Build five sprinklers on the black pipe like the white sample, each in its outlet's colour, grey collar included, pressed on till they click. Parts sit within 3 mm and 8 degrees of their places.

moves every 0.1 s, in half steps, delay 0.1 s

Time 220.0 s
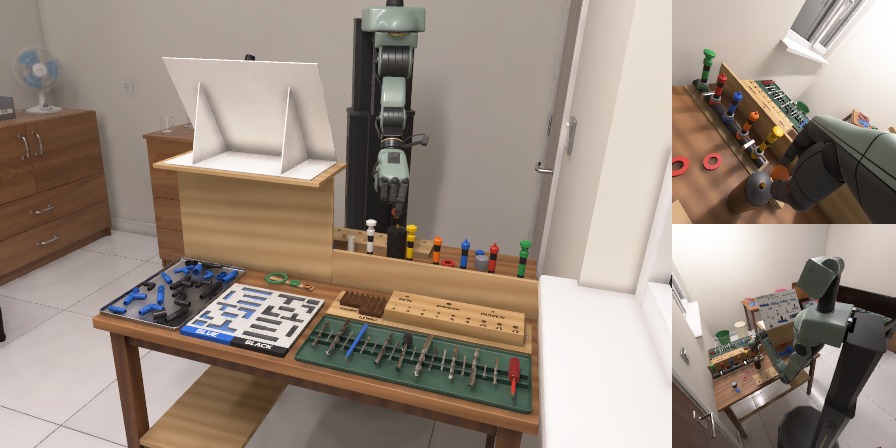C520 R550616588499600500497500400010t520537649i521579650m508554576r486552567e550620678

R565478423499484498500
R565480421498482499500
R561486422498484501500
R553502433498488501500
R543518446498494499500
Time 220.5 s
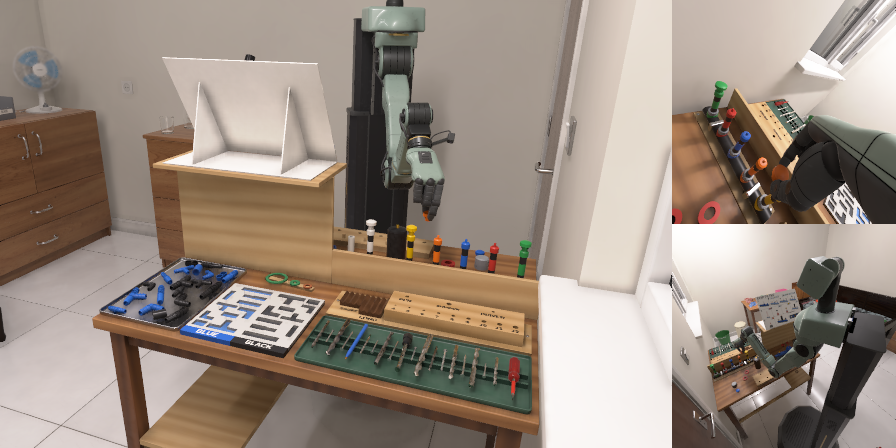C520 R566612569499600501510501401010t520537649i521579650m508554576r486552567e555612664

R524528468498500499500
R509526487498504499500
R501518498
hold
hold
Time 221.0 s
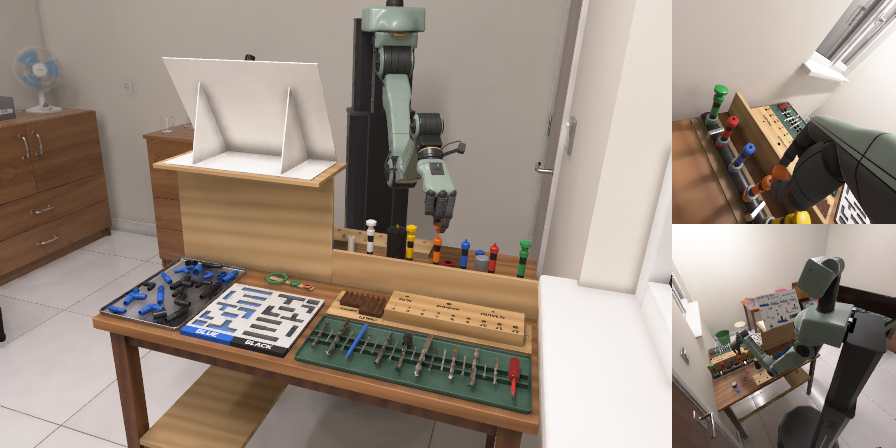C520 R571617563500600500510500400010t520537649i521579650m508554576r486552567e557610662

R498500501
hold
hold
R500504500
R501510502498500501500
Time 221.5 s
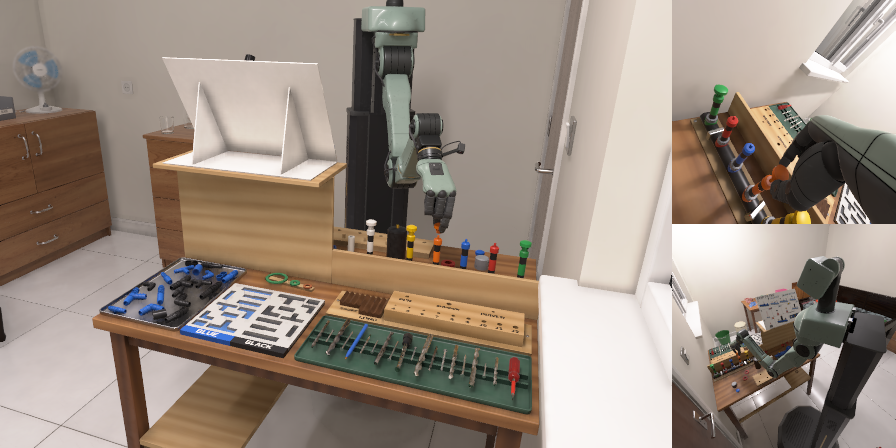C520 R570617563500600500510500400010t520537649i521579650m508554576r486552567e557610662

R499514502
R499516502
R500514500
R499508498
hold
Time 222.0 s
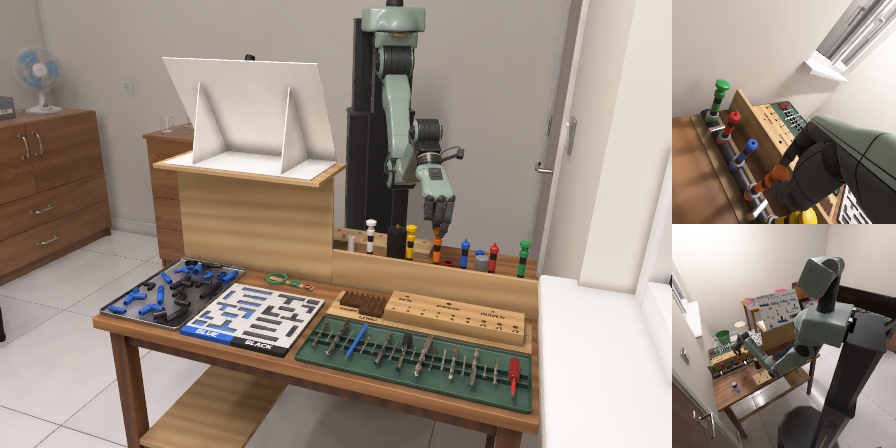C520 R570621563500600499510499401010t520537649i521579650m508554576r486552567e557612664

R500500500
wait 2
R501504502t503520493i503480493m500500501r500499502
R501506502t505534486i506466486m500500502
R501514502t506540482i507460482m500500501r500499501
R501524502t505540482i508460482
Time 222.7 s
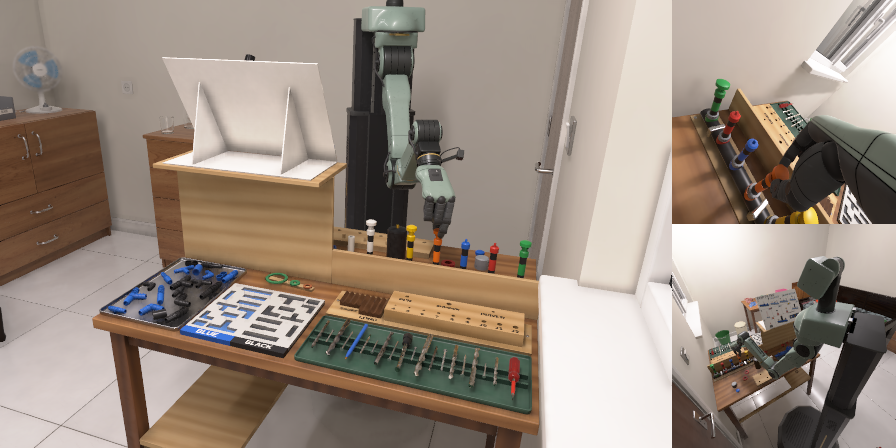C520 R570621563500600499510499401008t520538648i520578649m508554577r486551569e557612665

R499534502m500500499r500500499
R499546502
R501548502t504539482
R501546502
hold
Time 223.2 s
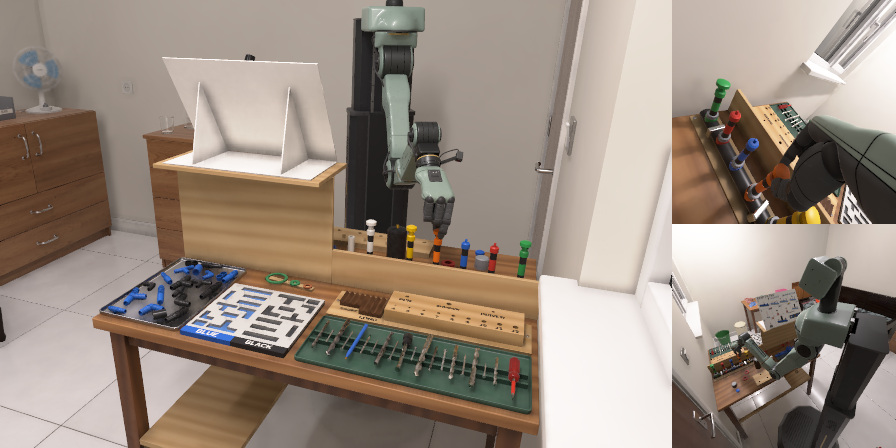C520 R570622564500600496510496401007t520540647i520578649m508554576r486551568e557613666

hold
R500528500t502520493i504478493
R499512498t500500501i500499500
R499504498t500499500i500501500
R500500500
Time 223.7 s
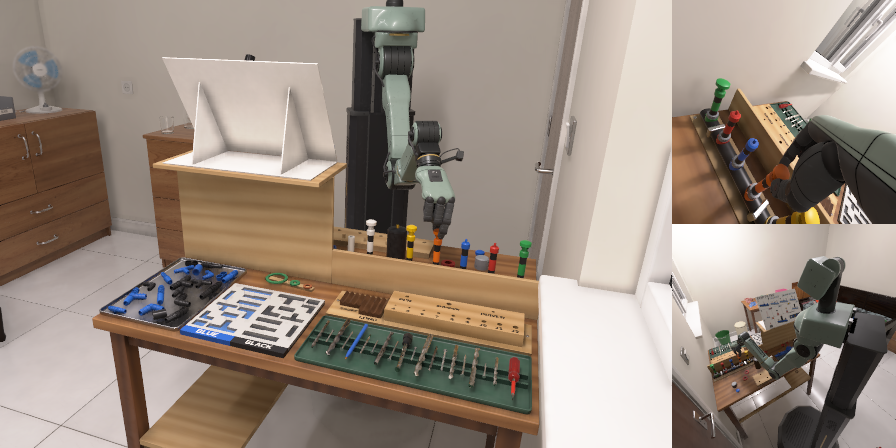C520 R570622563500600498510498401010t520537648i521579650m508554576r486551568e557613665

R500498500t500501499i500501500
R500496500t500500499
R500482500t500496500i499504500m500500501r500500501
R498466501t500488500i499510500m500499506r500498506
R485450513500502500500t500487501i499510500m500498509r500497508
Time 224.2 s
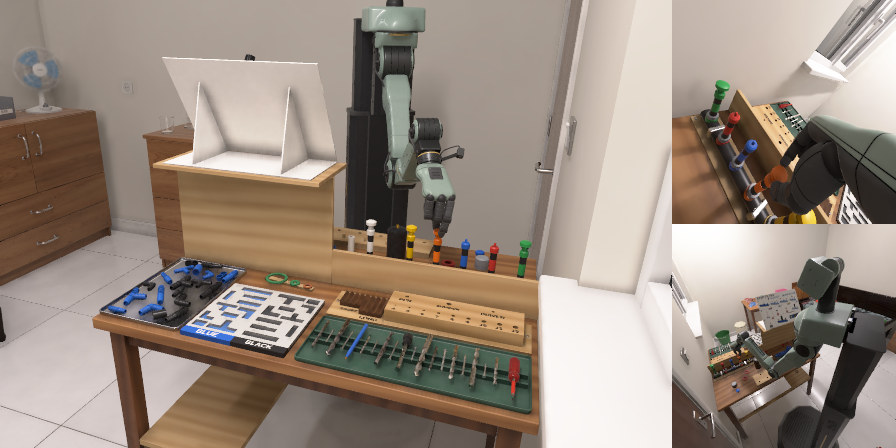C520 R570618563500600499510499401018t520532648i520585650m508553578r486551569e557611663

R469446530t500491501i500505500m500499509r500498508
R450466550m500500507r500499506
R432494567502502499500i500498500
R425514573r500500502
R425526573502502501500m500500501r500500501
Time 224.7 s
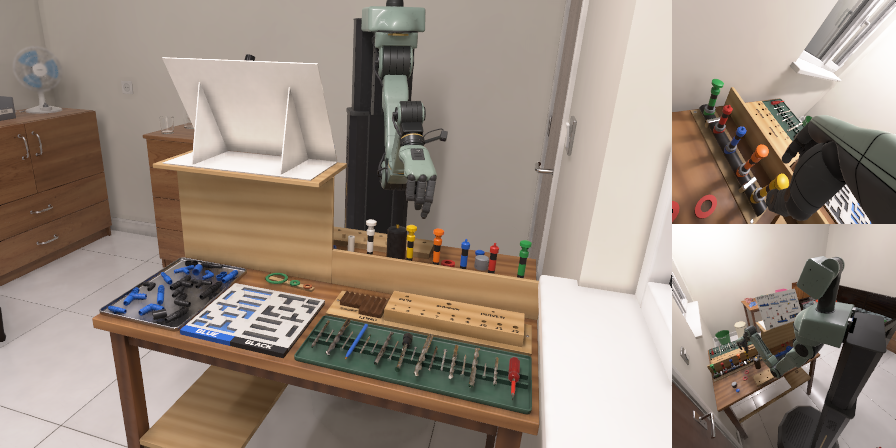C520 R558611576500600499508499400029t520523649i519590650m508552588r486548579e553613666

R425532573502502501500
R425532573502504499500
R425530573502504499500
R425530573502504501500
R425530572502504501500
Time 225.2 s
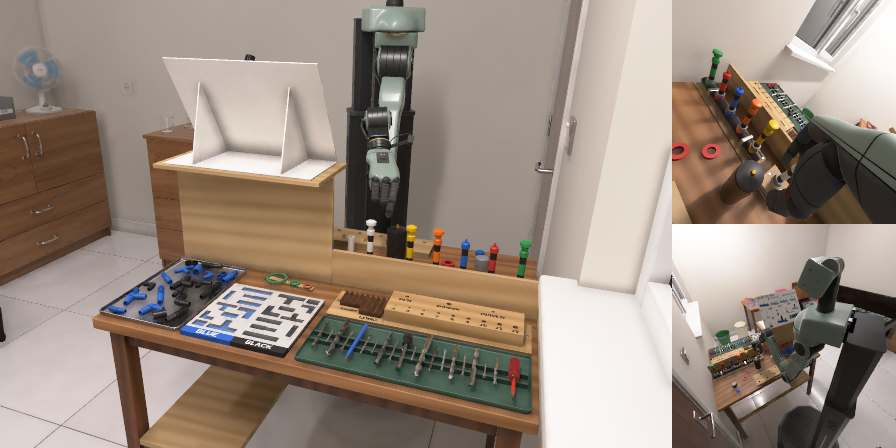C520 R535619598500600499505499400028t520523649i519589650m508552589r486548579e544623687

R425530572502504499500
R425530573502506499500
R427530573502506501500
R427530571502506501500
R427530571
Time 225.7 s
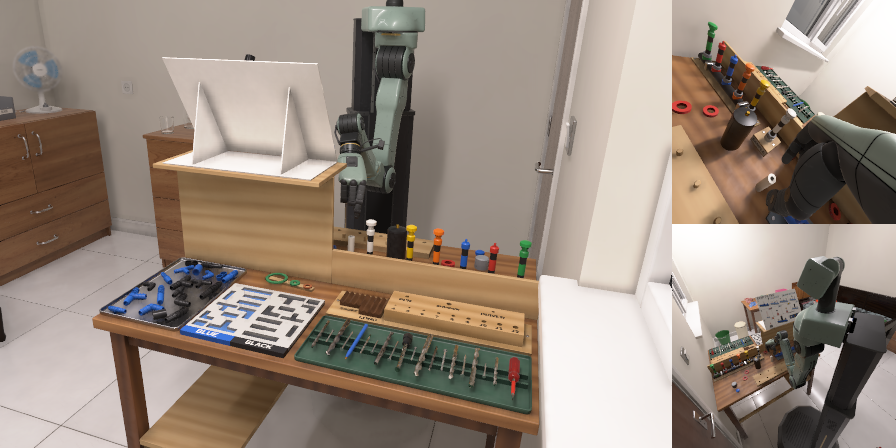C520 R514627618500600499500499400028t520523649i519589650m508552589r486548579e543627704

R427532573500504500500
R425530573501506502500
R425530572502506501500
R427530571
R427530571502504501500
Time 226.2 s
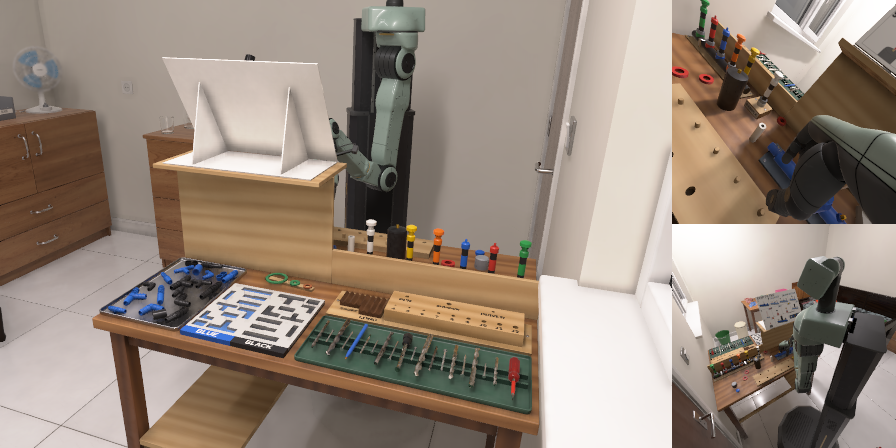C520 R496635636500600499496499400028t520523649i519589650m508552589r486548579e544628712

R427530571
R427530571502502501500
R426530569502502501500
R437532562502502499500
R450536550502502499500
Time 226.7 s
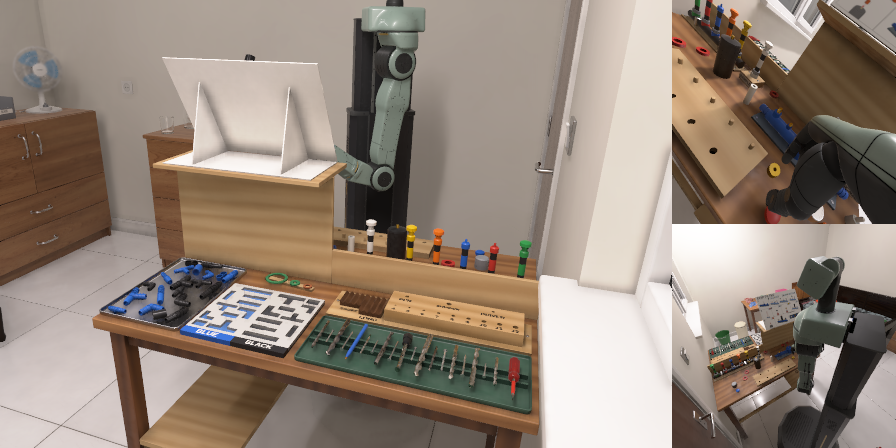C520 R474644657501600499494499400028t520523649i519589650m508552589r486548579e541628716

R469534530502502501500
R487528512
R497516503
hold
hold
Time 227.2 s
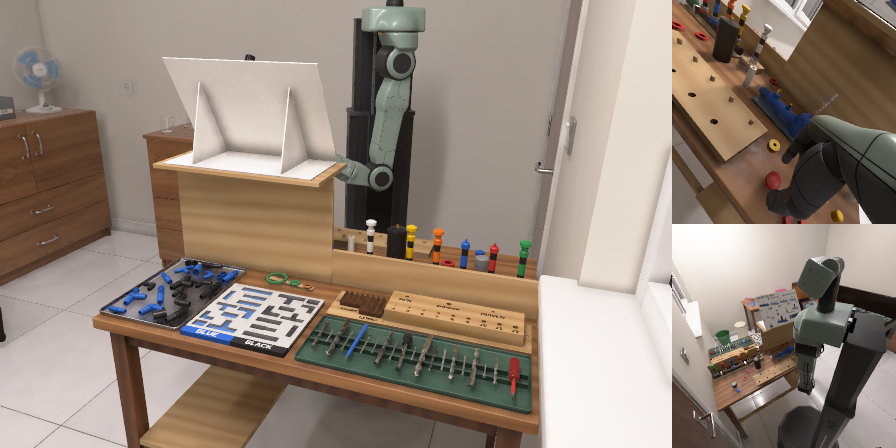C520 R470650662500600500493500400028t520523649i519589650m508552589r486548579e541628716

hold
R500512500t500504500i500497500
R500526500t499505500i500495500
R502528499t499505500
R500522500t500505500i501495500
R500512500t500505500i500495500
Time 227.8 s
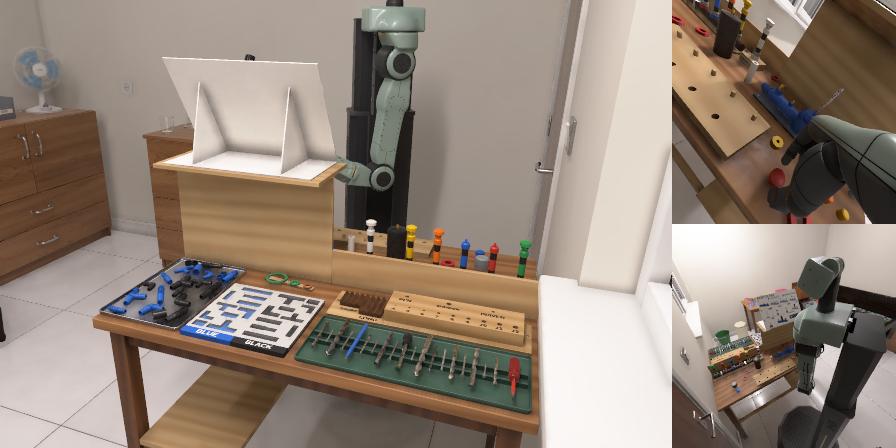C520 R470654662500600500493500400022t519528649i520585650m508552589r486548579e543628717

Rt500504500i500495500
Rt500505500i500495500
Rt500505500i501495500
Rt500505500i501495500
Rt500501500i500499500
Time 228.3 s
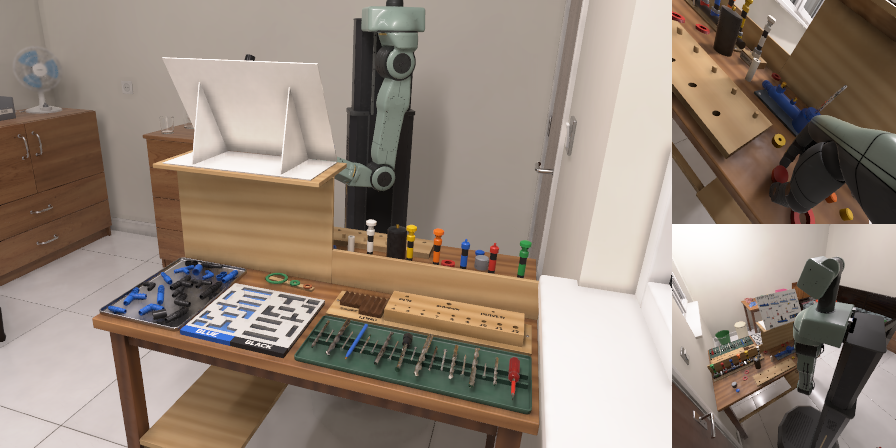C520 R470656662500600500493500400012t519534649i521579650m508552589r486548579e544628717

Rt500505498i500495498m500500499r500500499
Rt501509497i501491497m500500496r500500497
R500498500t501511497i501489497r500500496
R502484499m500500496
R503466497m500500496r500500497
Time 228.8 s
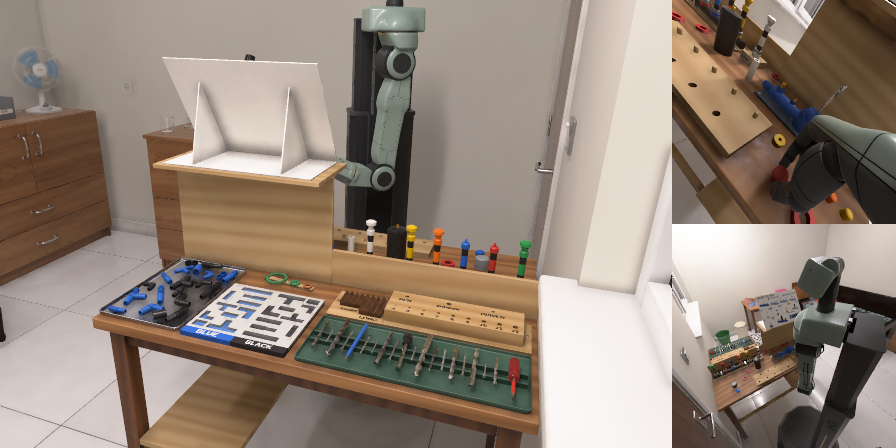C520 R470655662500600500493500400010t519535648i521577650m508552585r486548576e543628717

R510442491m500500496r500500497
R520424484500498500500t502511497m500500496r500500497
R537420469m500500496r500501497
R552428456500498500500m500500496r500501497
R564440446
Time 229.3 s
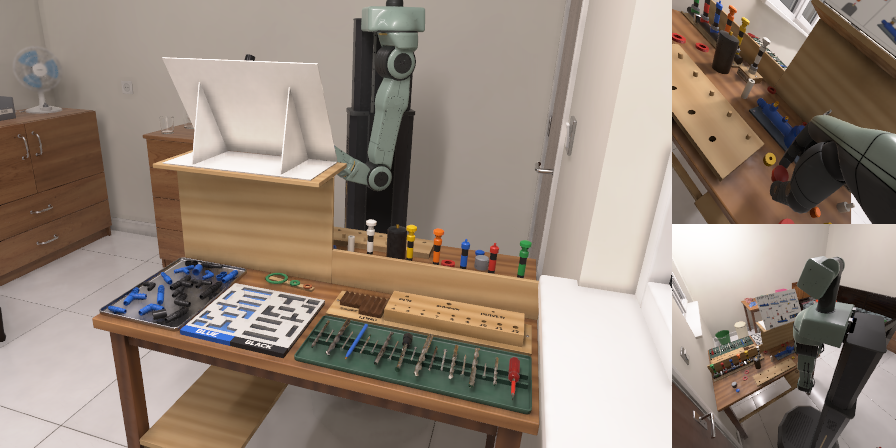C520 R475639657500600500494500400010t519536648i521577650m508552580r487548572e540628715

R572454440499496498500m500501498r500501497
R577468436
R579476434499496498500
R581484433499496498500m500501499r500502499
R583486433498496499500
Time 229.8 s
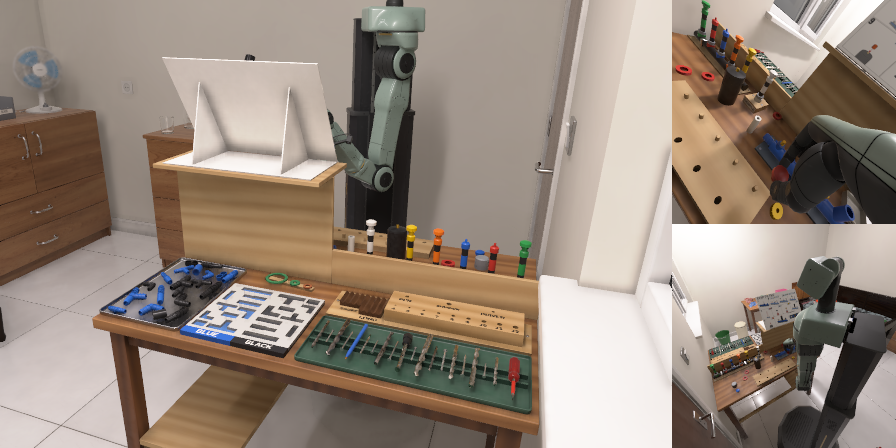C520 R497627639499600501497501400010t520536648i521577650m508553577r486550568e542627710

R583488433498494499500
R582490431498494499500
R580490431498494499500
R581490433498494499500
R583488433499494498500
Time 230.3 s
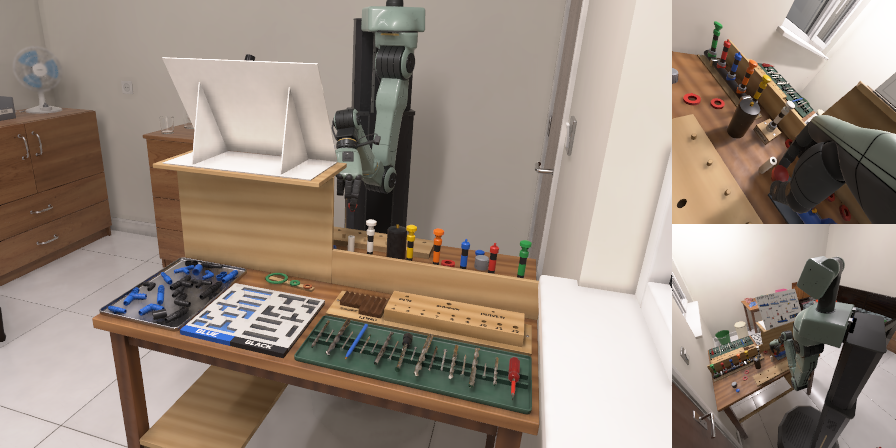C520 R520624620500600500502500400011t520536648i521577650m508554576r486552567e544627703

R583490433500494500500
R580490431498494501500
R580490431498494499500
R580490431498494499500
R580490431499494498500
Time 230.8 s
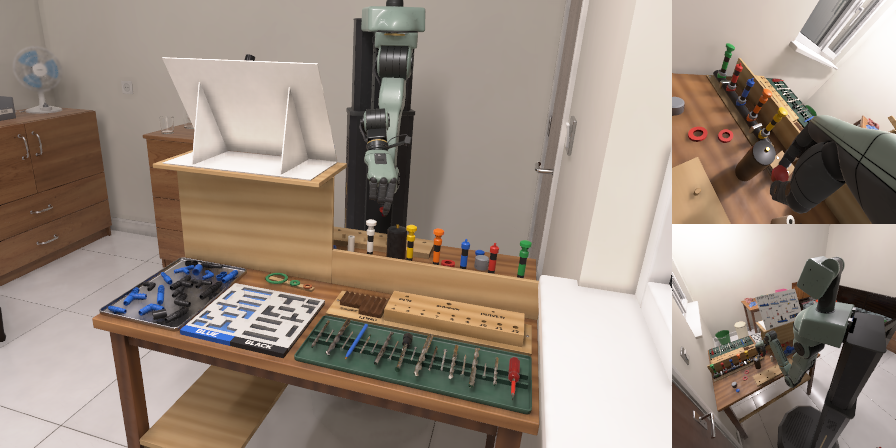C520 R543620601499600500507500400011t520536648i521577650m508554576r486552567e548624689

R582488431499494498500
R582488431498494501500
R581490433498494501500
R581490433498494499500
R580488431498496499500
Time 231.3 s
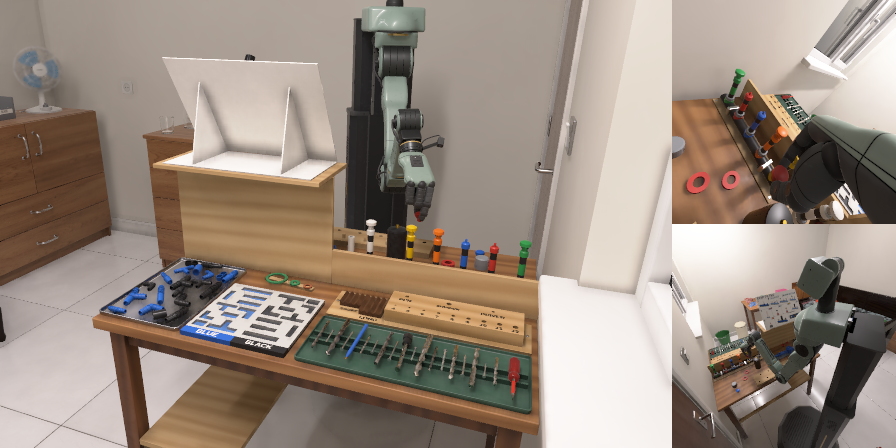C520 R564618585499600501512501401011t520536648i521577650m508554576r486552567e554619676

R580488431498496501500
R580490431
R580490431498496499500
R580490431
R578490432498498499500
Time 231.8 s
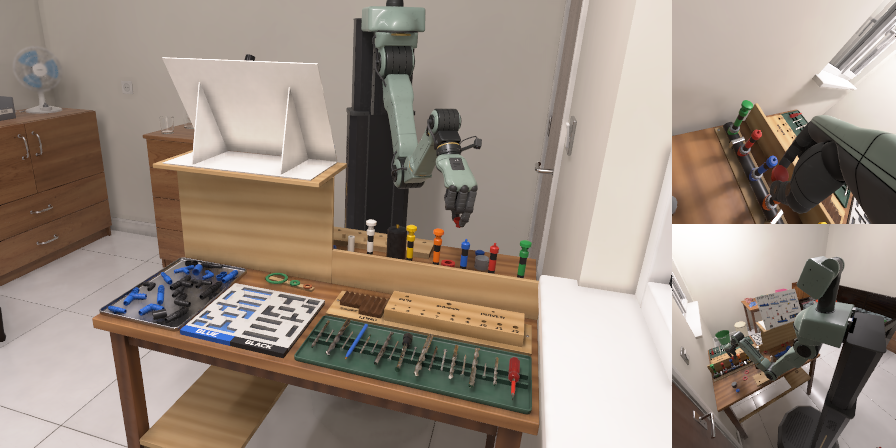C520 R589614564499600500516501401011t520536648i521577650m508554576r486552567e566607659

R570498438
R557508450498498501500
R535518469
R514522483498498499500
R502516493
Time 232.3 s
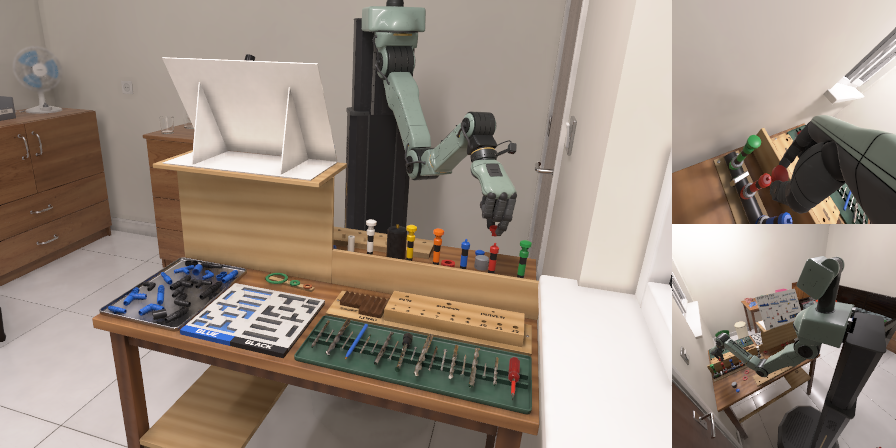C520 R604616551499600500518501402011t520536648i521577650m508554576r486552567e573600652

hold
hold
hold
R499506502
R499510502
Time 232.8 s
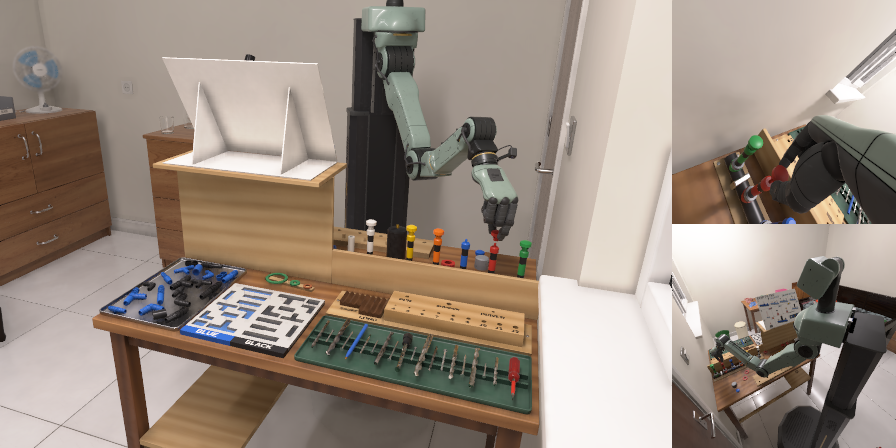C520 R604617551500600499518500402011t520536648i521577650m508554576r486552567e573601653

R501514502
R500516500
R500514500
R500508500
hold
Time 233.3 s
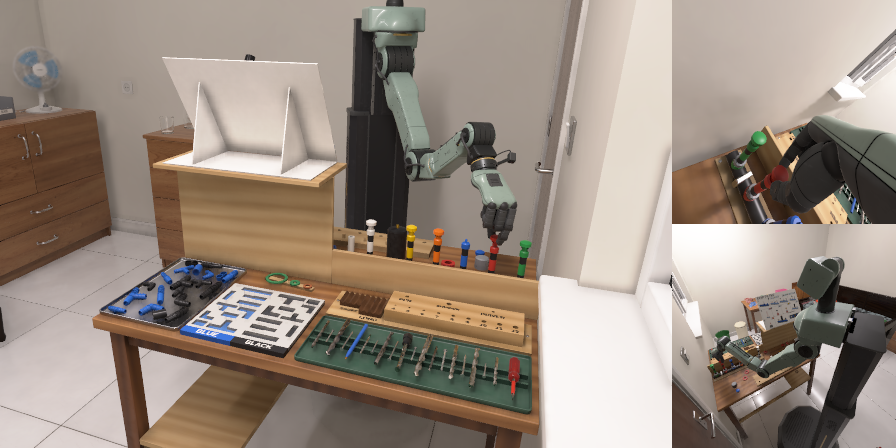C520 R604621551500600500518500402011t520536648i521577650m508554576r486552567e572602654

hold
hold
R500502500t503520494i504480493m500499501r500499501
R498506501t504534487i506467486m500499502r500499502
R499514502t506540482i508461481m500500501r500500501
R499524502501500502500t506540482
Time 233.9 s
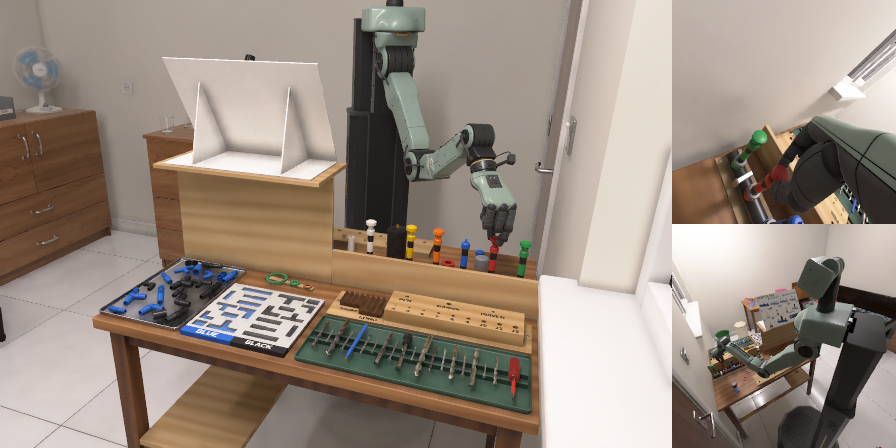C520 R604621551500600499518499402009t519537648i522576649m508553577r486551569e572602654

R499536502i506461481m500501499r500501499
R499546502i508461482
R499546502t506539483m500500499r500500499
R499546504
R499546502
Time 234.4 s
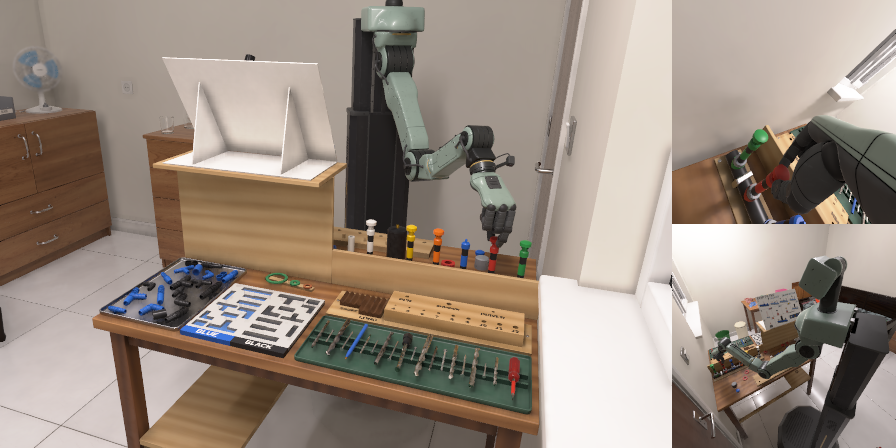C520 R604622551500600497518497402008t518538647i521576649m508554576r486552568e572603655

hold
R499544502t505530489i506470488
R498530501t502511497i502489497
R500514500t499499500i496500500
R504502499i487502500
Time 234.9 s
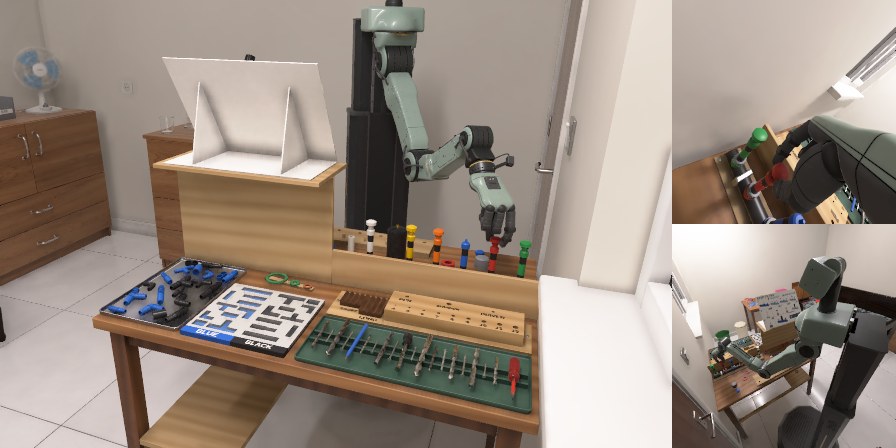C520 R604622551500600498518499402007t516539647i530576650m508554576r486552568e572603655

R499496498t503498500i495500499
R498492499i498500499
R498490501t502498500i498502499
R500482500t502492501i498507500m500499504r500499503
R501468502t502487501i499512500m500500507r500499506
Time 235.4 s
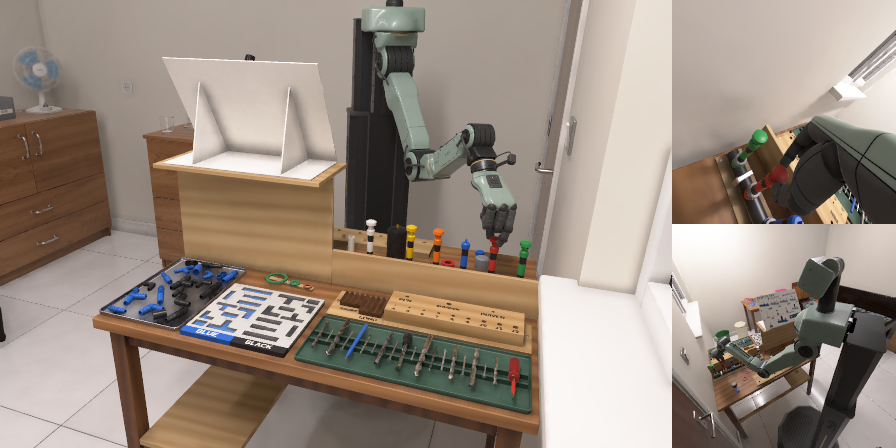C520 R604620551499600500518500402016t518533648i520581649m508554577r486551568e573601654

R501450512t501490501i499509501m500500507r500499506
R504444528t500495500i500504500m499500507r500499507
R509470554i500499500m499499506r500499506
R512508578m500499505r500498505
R515540587502500499500
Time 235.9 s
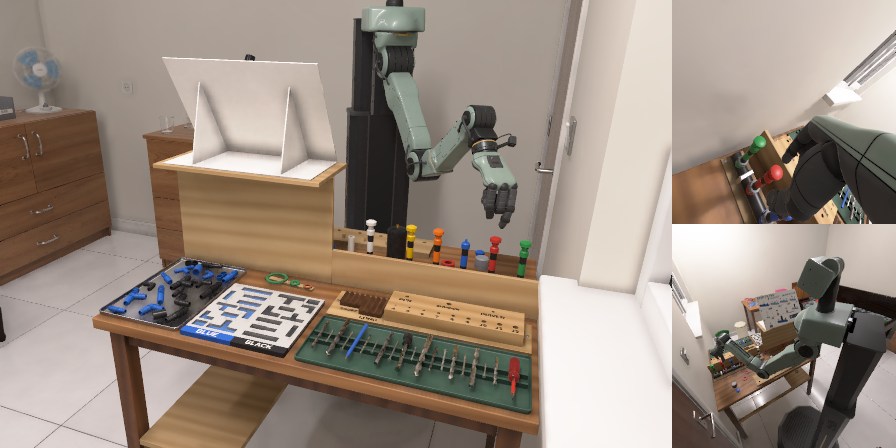C520 R606611560499600499518499402029t519523648i519589650m508553587r487549578e574602654

R515556587m500500502
R514566585
R514568583
R514568583
R513568582
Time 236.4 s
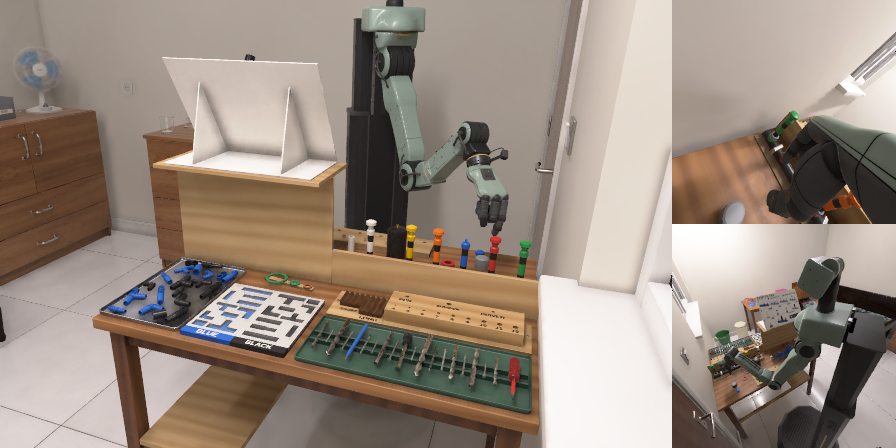C520 R609627584500600499518499402028t519523648i519589650m508552589r487548579e572617676

R513568582
R513566582
R511562574
R509554560
R507542538
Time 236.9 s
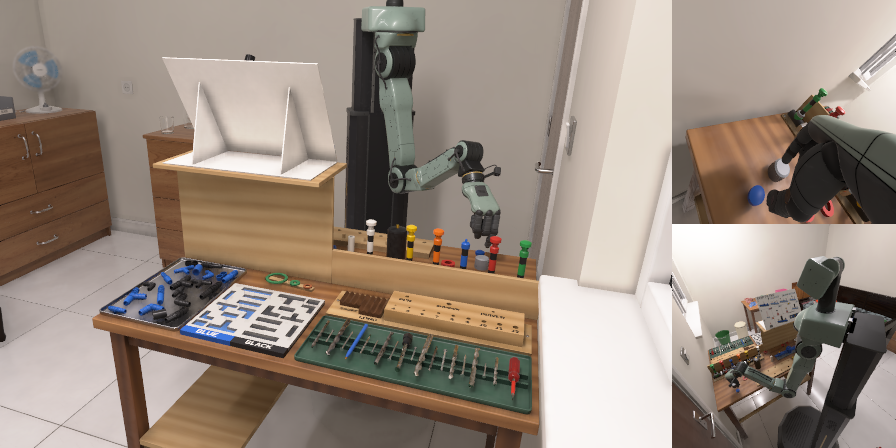C520 R613646607499600499518499402028t519523648i519589650m508552589r487548579e563626702

R504530520
R500516506
hold
hold
R500512500t500501500
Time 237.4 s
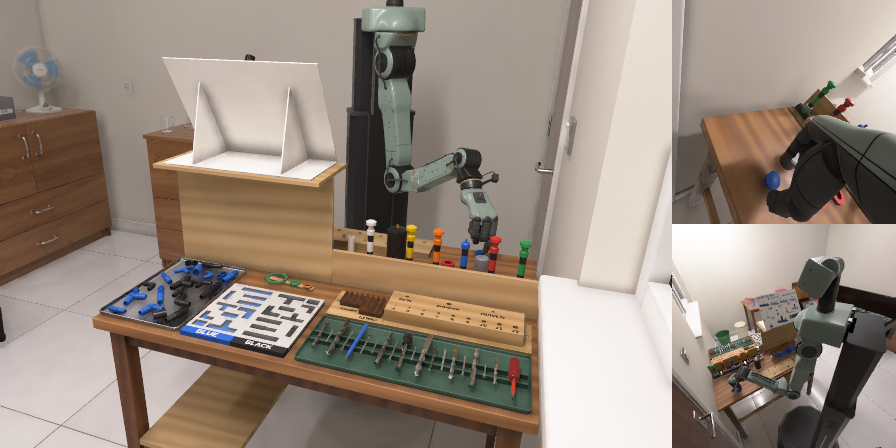C520 R613650609499600500518500402028t519523648i519589650m508552589r487548579e562627705

R500526500t500504500i500496500
R500528500
R500524500
R500514500499500498500t500503500i500496500
hold
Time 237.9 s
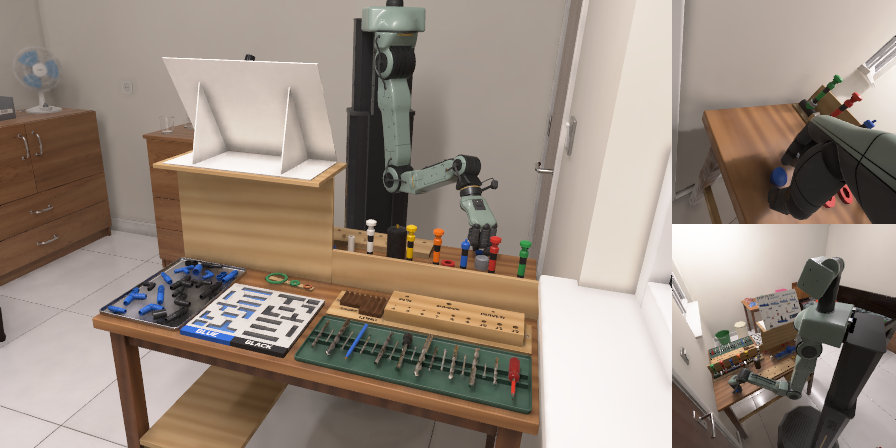C520 R614656609500600500518500402023t519527648i520586650m508552589r487548579e561627707

Rt500503500i500496500
Rt500503500i500496500
Ri500496500
Rt500503500i500496500
Rt500503500i501496500
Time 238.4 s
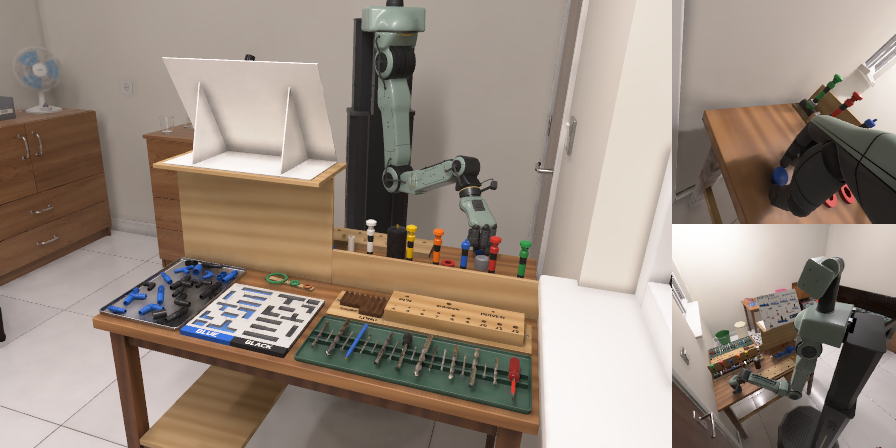C520 R614656609500600500518500402016t519531648i520580650m508552589r487548579e561627707

Rt500503500i501496500
Rt500503500i501496500
R500498500t500499500i499500500
R500486500t500503499i500496499m500500499
R499470498t501507499i501492498m500500496r500500497
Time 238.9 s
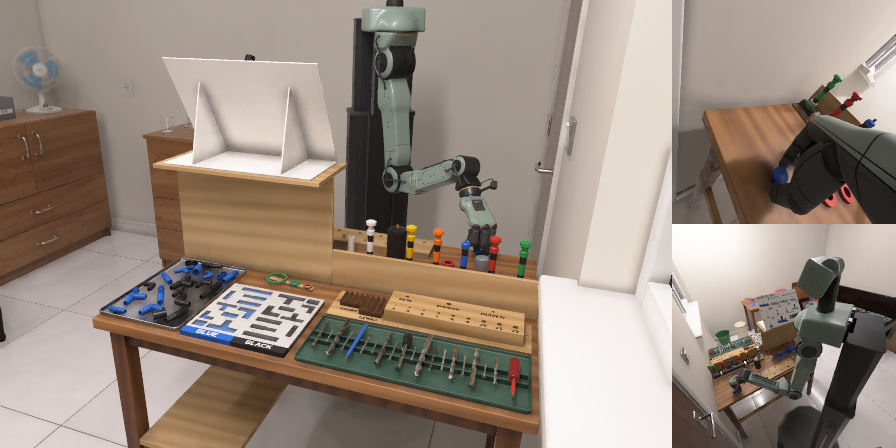C520 R614656609500600500518500402013t520532648i521577650m508552589r487548579e561627707

R496446493t501511498i502490497r500500496
R492426486m500500496
R485418471t500511497i501490497m500500496r500500497
R479418454m500500496r500500497
R470428440m500500496r500500497
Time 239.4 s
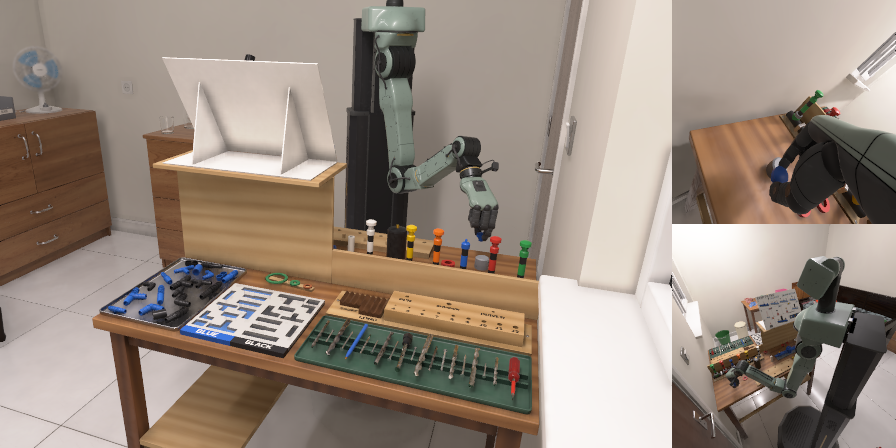C520 R610635603500600499518499402011t520534648i521576650m508553583r487548574e566625696

R466438431m500500496r500501497
R463450423501500502500m500500496r500501497
R460460418
R457468417m500501497r500501497
R457472415
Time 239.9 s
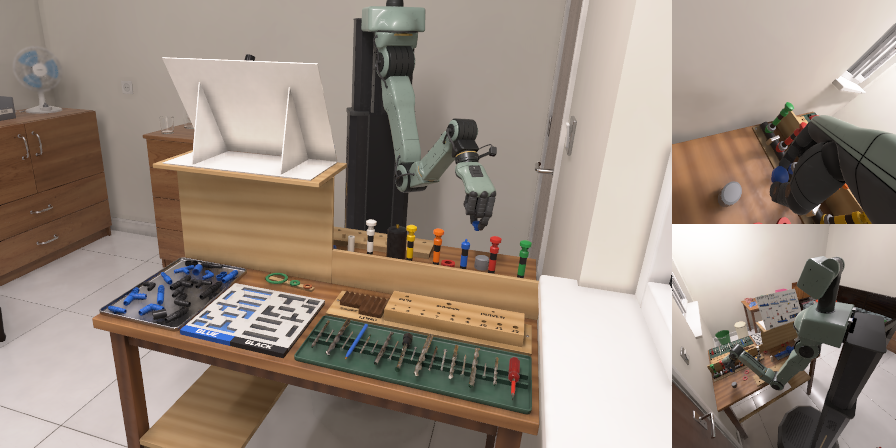C520 R601623584500600500518500402011t519534648i521576650m508553578r487549570e568619679

R459472414
R459474416m500501499r500502499
R461478424
R467484437
R480498458
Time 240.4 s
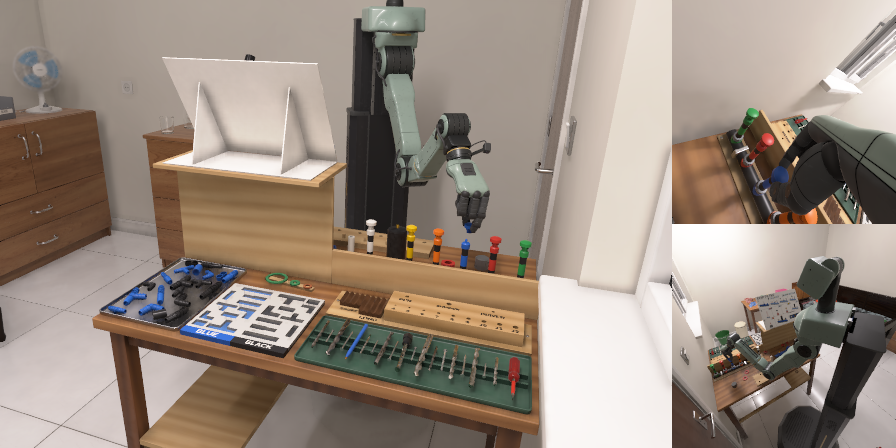C520 R589616559500600501519501402012t519534648i521576650m508554576r486552568e565606658

R490508478
R498508492
hold
hold
hold
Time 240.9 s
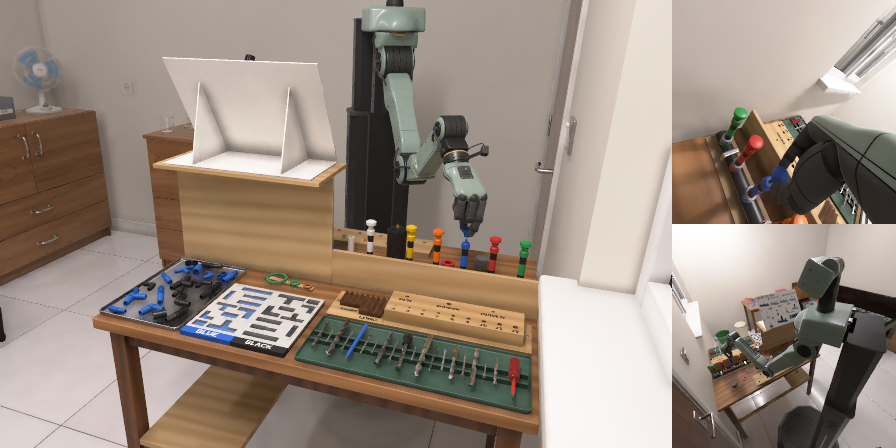C520 R587617556500600500518500402012t519534648i521576650m508554576r487552568e564606657

R500504500
R500510500
R501514502
R501516502
R500512500
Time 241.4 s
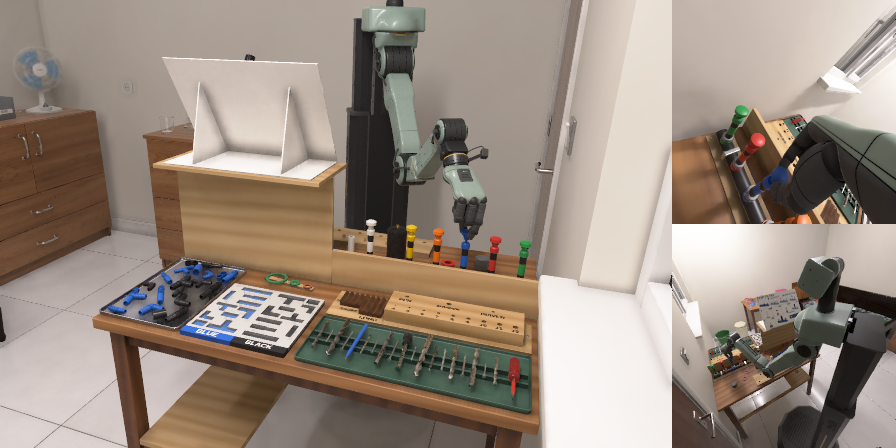C520 R588620557500600500518500402012t519534648i521576650m508554576r487552568e564606658

R500508500
hold
R500502500
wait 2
R500504500t501515496i502486496m500499501
R500506500t503528491i505473490m500499502r500499501
R499514502t505541483i507461482
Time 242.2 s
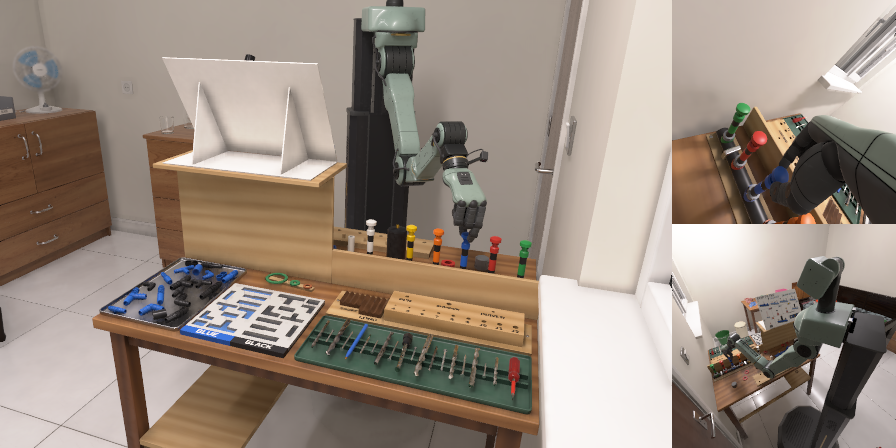C520 R588621556500600500518500402011t519535648i521576649m508554576r487552568e564607658

R499524502i507461481
R499536504m500501499r500500499
R499548504i506460481r500501499
R501548502
hold
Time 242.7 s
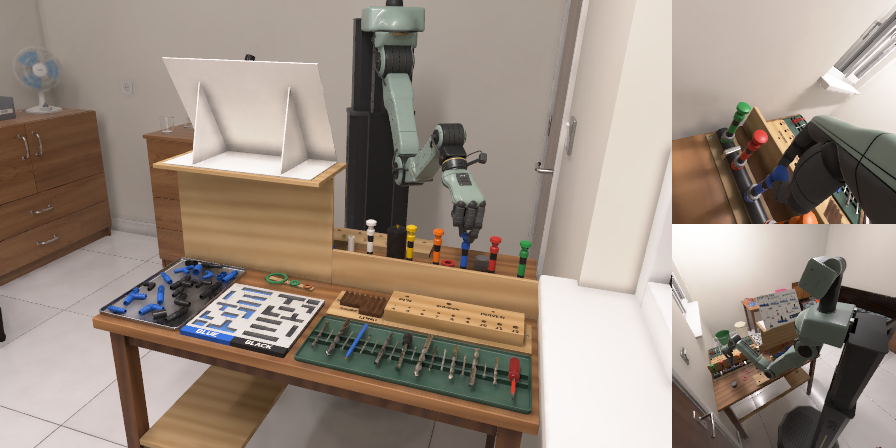C520 R587622557500600497518497402009t519537647i522575649m508554576r487551568e564608660

hold
R500530500t504530489i505469487
R499514498t501511497i501489497
R499506498t501500500i501500500
R499500498t501500500i501501500
